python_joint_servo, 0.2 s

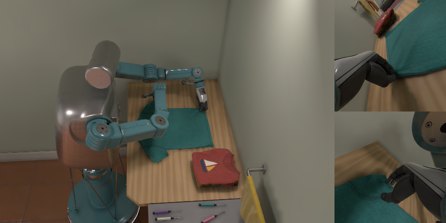R joints 77 -19 -88 68 66 -53 2, 381 265 831, 0 0 -100, 10 100 0, 38, tips 15 20 124, 21 73 125, 4 74 125. L joints 69 16 -25 35 66 -78 -81, 649 221 792, 7 0 -100, -24 97 -1, 1, tips 16 -41 122, 21 -57 124, 4 -57 124. Torso joints 245. Base. Camera 221 -1197 2220, 11 70 -71, 99 -14 2
right.servo_j([1.353, -0.325, -1.537, 1.180, 1.145, -0.926, 0.029])
right.gripper.move(0.038)
right.move_thumb(0.015, 0.020, 0.124)
right.move_index(0.021, 0.073, 0.125)
right.move_middle(0.004, 0.074, 0.125)
left.servo_j([1.201, 0.284, -0.437, 0.616, 1.152, -1.369, -1.414])
left.gripper.move(0.001)
left.move_thumb(0.016, -0.041, 0.122)
left.move_index(0.021, -0.057, 0.124)
left.move_middle(0.004, -0.057, 0.124)
torso.move(0.245)
base.move(0.000, 0.000, 0.000)

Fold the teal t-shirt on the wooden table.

right.servo_j([1.352, -0.326, -1.537, 1.178, 1.145, -0.926, 0.028])
right.move_thumb(0.015, 0.021, 0.124)
right.move_index(0.021, 0.074, 0.125)
right.move_middle(0.004, 0.073, 0.125)
left.servo_j([1.196, 0.274, -0.440, 0.628, 1.146, -1.364, -1.399])
left.gripper.move(0.000)
left.move_thumb(0.017, -0.052, 0.118)
left.move_index(0.021, -0.049, 0.121)
left.move_middle(0.005, -0.054, 0.123)
base.move(0.000, 0.005, 0.000)
